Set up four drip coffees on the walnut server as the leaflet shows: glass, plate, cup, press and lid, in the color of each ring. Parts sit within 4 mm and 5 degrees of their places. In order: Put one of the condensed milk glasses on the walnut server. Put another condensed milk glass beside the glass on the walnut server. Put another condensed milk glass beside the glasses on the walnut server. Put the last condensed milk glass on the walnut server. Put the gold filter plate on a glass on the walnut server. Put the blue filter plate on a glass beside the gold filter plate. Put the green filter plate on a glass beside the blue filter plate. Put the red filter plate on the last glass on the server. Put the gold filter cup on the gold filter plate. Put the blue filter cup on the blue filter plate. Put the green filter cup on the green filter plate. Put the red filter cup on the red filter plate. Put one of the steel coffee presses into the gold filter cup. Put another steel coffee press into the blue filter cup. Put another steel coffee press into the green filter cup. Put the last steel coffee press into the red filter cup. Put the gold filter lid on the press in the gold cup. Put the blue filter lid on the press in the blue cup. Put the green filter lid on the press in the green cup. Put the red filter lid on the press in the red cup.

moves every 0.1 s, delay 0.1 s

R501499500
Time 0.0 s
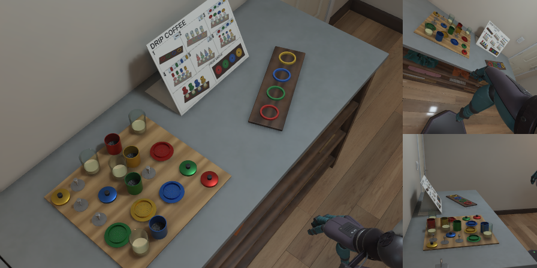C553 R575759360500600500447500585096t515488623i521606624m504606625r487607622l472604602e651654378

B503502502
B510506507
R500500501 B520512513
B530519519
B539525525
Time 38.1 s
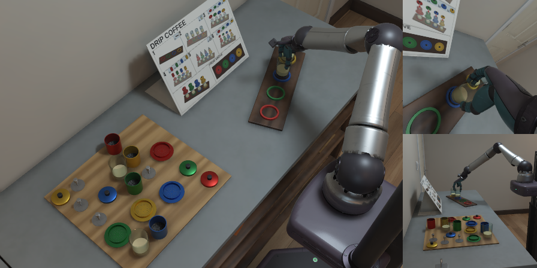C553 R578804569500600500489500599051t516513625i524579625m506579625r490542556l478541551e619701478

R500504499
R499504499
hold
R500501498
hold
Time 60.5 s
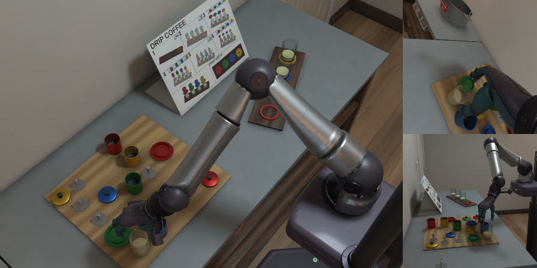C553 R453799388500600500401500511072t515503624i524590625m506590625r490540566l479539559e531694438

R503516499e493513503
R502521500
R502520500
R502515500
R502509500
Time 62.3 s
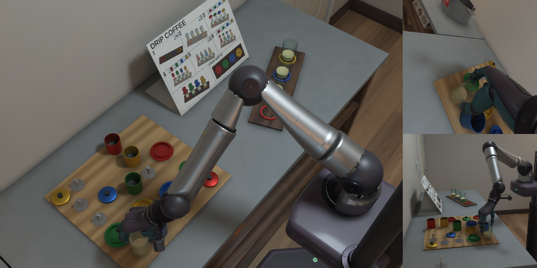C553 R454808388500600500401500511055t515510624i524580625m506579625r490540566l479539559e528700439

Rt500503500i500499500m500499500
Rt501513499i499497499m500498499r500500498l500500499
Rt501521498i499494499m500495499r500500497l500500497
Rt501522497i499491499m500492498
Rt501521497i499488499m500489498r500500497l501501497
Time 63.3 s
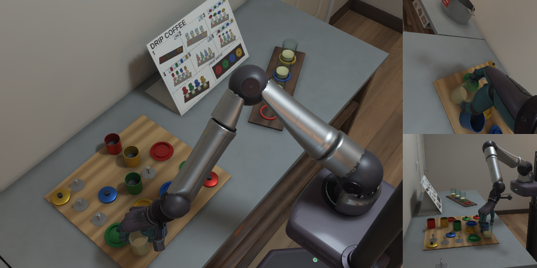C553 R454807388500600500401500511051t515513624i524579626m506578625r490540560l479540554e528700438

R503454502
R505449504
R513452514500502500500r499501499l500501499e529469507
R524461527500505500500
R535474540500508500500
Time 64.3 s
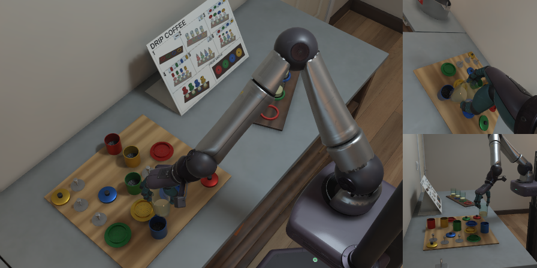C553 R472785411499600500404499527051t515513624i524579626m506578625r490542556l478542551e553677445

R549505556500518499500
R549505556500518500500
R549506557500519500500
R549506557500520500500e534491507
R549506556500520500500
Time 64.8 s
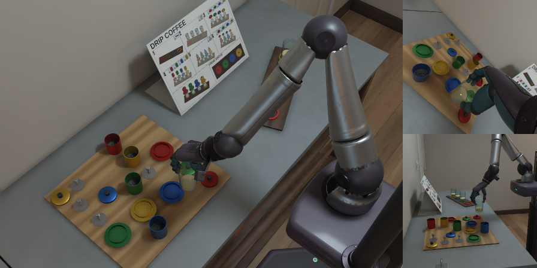C553 R493788436500600500415500553051t515513624i524579626m506578625r490542556l478542551e571670449

R549506556500521500500
R549506556500521499500
R548506557500521499500
R548505557501521500500
R548505557501521500500
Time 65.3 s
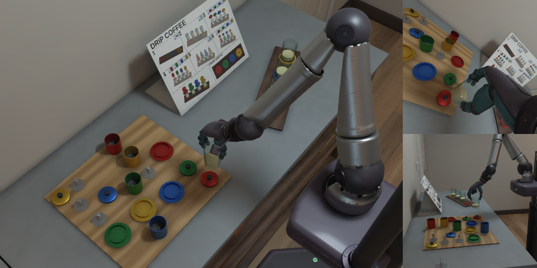C553 R511791459500600500434500575051t515513624i524579626m506578625r490542556l478542551e583668451

R549506556500521500500
R549506556500521500500
R549506556500520500500
R549506556501520499500
R548506556500519499500
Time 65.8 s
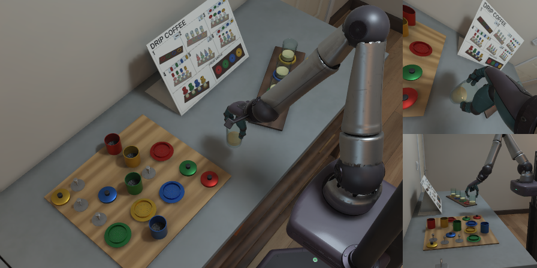C553 R531793482500600500458500591051t515513624i524579626m506578625r490542556l478542551e593668453

R548505556501518500500
R548505556500517500500
R549506556501516500500
R547507554500514500500
R544508551501512500500
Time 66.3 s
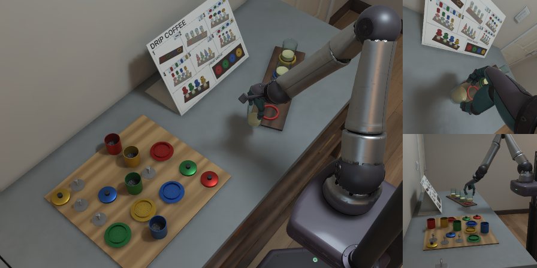C553 R549796505500600500480500598051t515513624i524579626m506578625r490542556l478542551e601671457

R539509544500510500500
R532509537501508500500
R525509527
R516508518501503500500
R510507509
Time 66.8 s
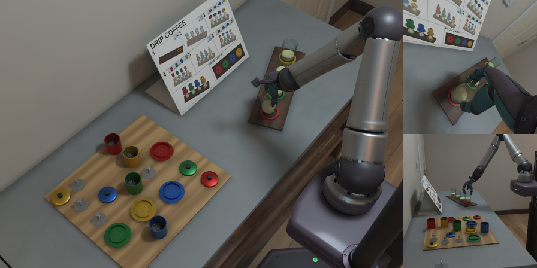C553 R562800520500600500491500600051t515513624i524579626m506578625r490542556l478542551e606675462

hold
hold
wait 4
R500499498
R499499498
hold
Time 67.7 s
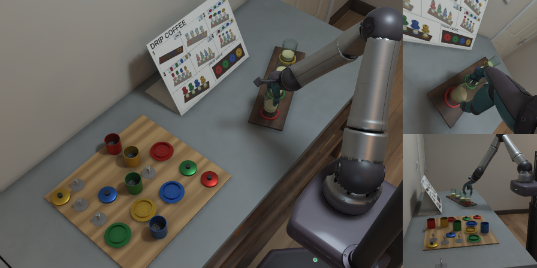C553 R563802521500600500491500600051t515513624i524579626m507578625r490542556l478542551e606677463

hold
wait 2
R500500499
R500501499
R500503498
R500504498t502521497m499489497
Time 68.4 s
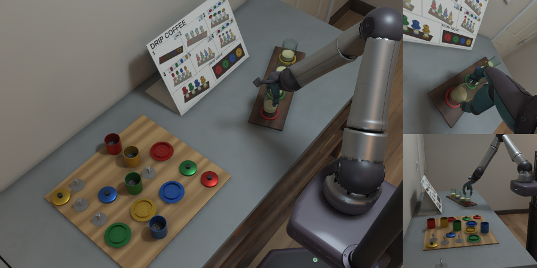C553 R562802521500600500491500600051t515513624i524579626m507578625r490542556l478542551e606677463

R501505498
R501505499
R501506499
R500506499
R500505499
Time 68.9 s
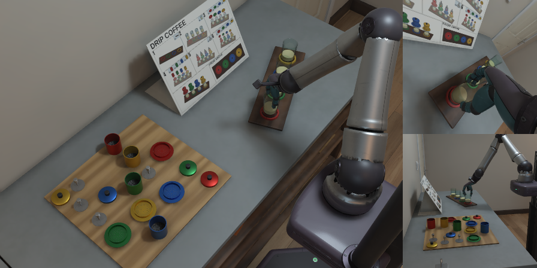C553 R562805521500600500491500600051t515512624i524579626m506578625r490542556l478542551e607679465

R501504499
R501503499
hold
hold
hold
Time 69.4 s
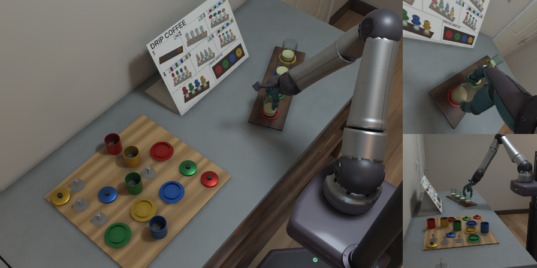C553 R562806521500600500491500600051t515512624i524579626m506578625r490542556l478542551e608681466

Rt501516498i499491499m500492498
Rt500505500i500497500m500497500
Rt500499500i500501500m500501500
Rt500497500i500503500m500503500
Rt500496500i500505500m500505500
Rt500491500i500510500m500511500r500500503l501498502
Rt500494500i500508500m500509500r500499504l500499503
Rt500497500r500498507l501498506
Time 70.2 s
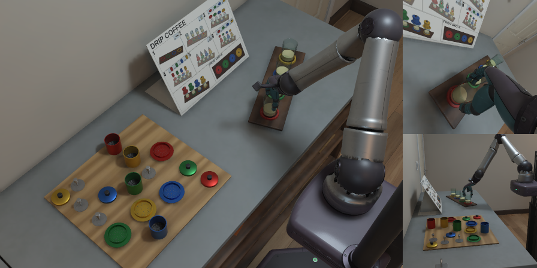C553 R562806521500600500491500600067t515505625i524587626m506587625r490542558l478541552e607681466

R501496499t500501500r500500504l500500504
R500491499r500500503l500500502
R500480499r500500502l500500502
R500468498r500500502
R494460493500499500500r500500502
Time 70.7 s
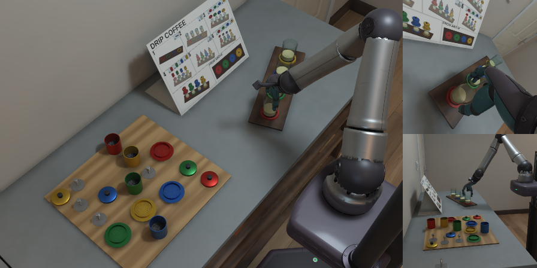C553 R562804521500600500491500600070t515504625i524590626m506590625r490541563l478540557e607679465

R484460484500498500500l500500501
R471468473500495500500r500499501
R459478462500492500500r500499501
R451488454500488500500l501499501
R447496450500486500500
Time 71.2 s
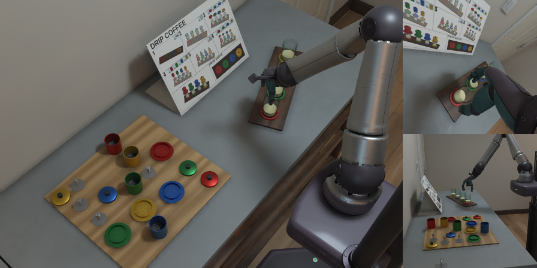C553 R553790512500600500485499599070t515504625i524590626m506590625r490540566l478540559e600667451

R446502449500485500500
R446505449500484500500
R446506449499483500500
R446506449499482500500
R446507449499481500500
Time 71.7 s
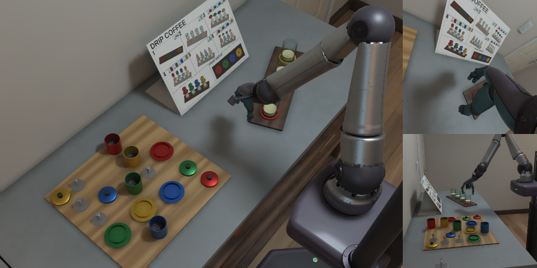C553 R531791492500600500464500593070t515504625i524590626m506590625r490540566l479539560e591667452

R446507449500480500500
R446507449500479500500
R446507449500479501500
R446506449500479501500
R446507449500479501500
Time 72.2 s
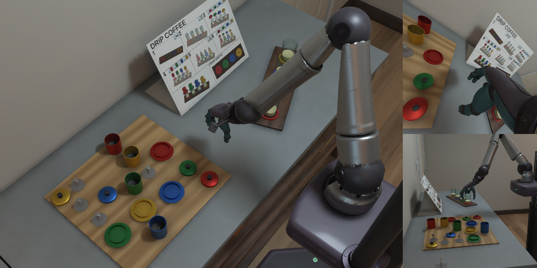C553 R508794471500600500440500580070t515504625i524590626m506590625r490540566l479539560e579672456

R446506450500480500500
R446507450500480500500
R446507449500481500500
R446507449500481501500
R446507449500482501500e460523498
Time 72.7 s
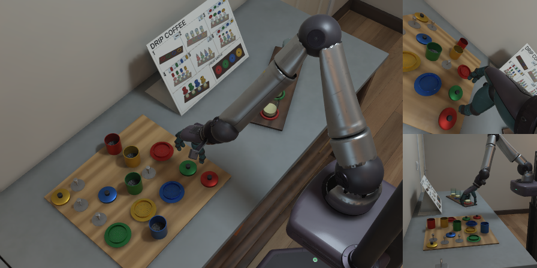C553 R486797451501600500420500560070t515504625i524590626m506590625r490540566l479539560e563679456

R447507450500483501500
R447509450500484500500
R447511450500485500500
R450516452499487500500
R455522457499490501500
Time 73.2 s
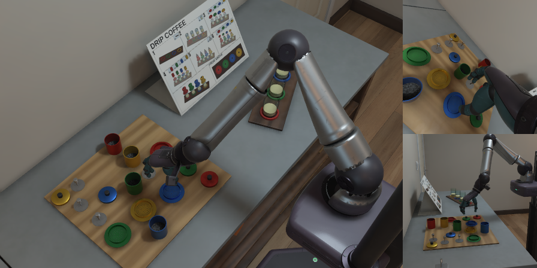C553 R466801433501600501409500542070t515504625i524590626m506590625r490540566l479539560e549687453

R465528466500493501500
R478532478500495501500
R489530489
R496523496
R500514498
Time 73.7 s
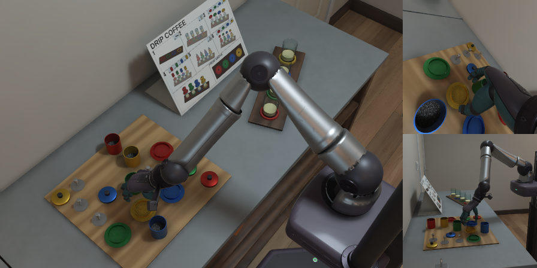C553 R453812420501600500405501532070t515504625i524590626m506590625r490540566l479539560e535700449

R501507500
hold
hold
hold
hold
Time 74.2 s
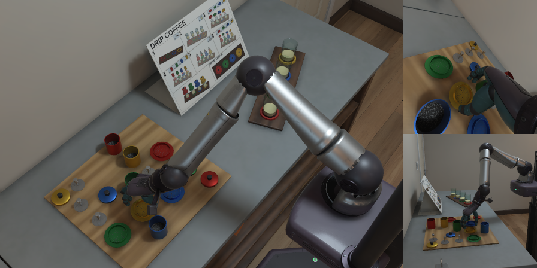C553 R452815420500600500405500531070t515504625i524590626m506590625r490540566l479539560e533703449

hold
R502499501
R503499501
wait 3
R501502500t500503500i500497500m501497500
R502506500t500504500i500499500r500500499
R502511500t500502500i500497500r499500500
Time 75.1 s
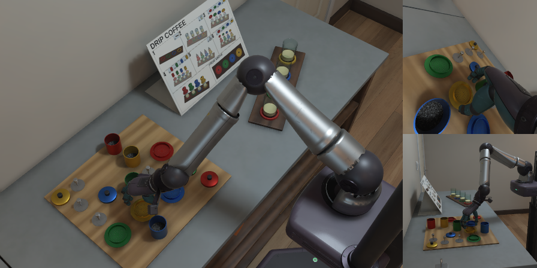C553 R453816420500600500405500532068t515506625i524588626m506588625r490540566l479539560e533703449

R502514500t500506500m500497500r500500499l500500499
R502513500t500500499m500499500r500500501l500501500
R501510500t500506500i500498500m500496500r500500499l500500499
Rt500497500i500500499m500501500r500500501l500500501
Rt500498500
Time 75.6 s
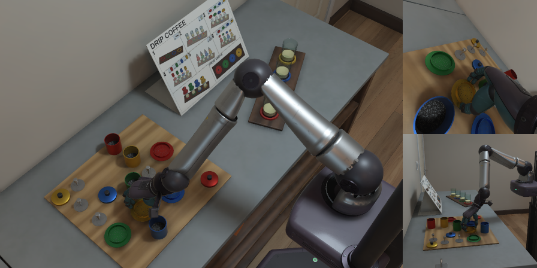C553 R453821420500600500405500531059t515511624i524586626m507584625r490540566l479539559e532707450

R501500500i500501500
hold
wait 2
R502499500m499501500
R502498500
hold
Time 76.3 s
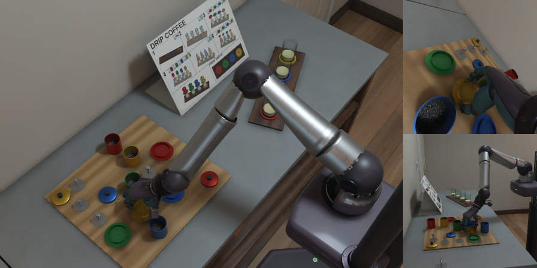C553 R453821420500600500405500531064t515508624i524586625m506586625r490540567l478539560e531707450

hold
R501498500
Rm501500500
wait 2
Rt500506500i500495500m500495500
hold
Ri500495500m500495500
